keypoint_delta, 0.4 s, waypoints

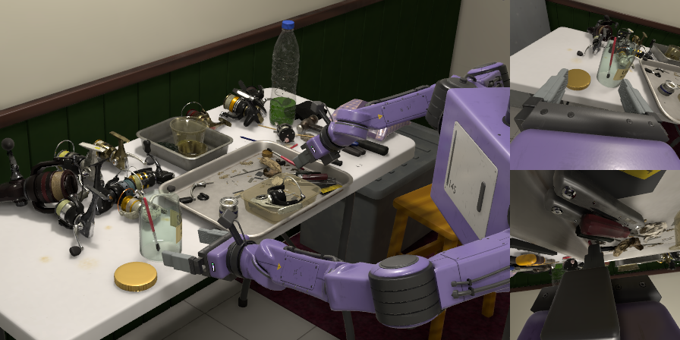R 155 972 1883, -51 73 46, -67 0 -74, 0. L -91 903 1372, -78 24 58, 60 0 80, 94. Camera 998, 2 47 88, 100 -4 0

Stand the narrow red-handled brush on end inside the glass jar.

R496493496500501499500501499 L500500500499500501499501501
